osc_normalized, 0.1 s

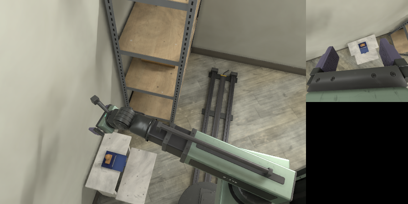R 656 -108 1218, 68 -13 -72, -18 -98 0, 94. Base. Camera 347 241 2129, 12 -47 -88, -97 -26 0

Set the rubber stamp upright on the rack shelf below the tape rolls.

[0.000, 0.000, -0.032, 0.000, 0.000, 0.000, -1.00, 0.000, 0.000, 0.000]
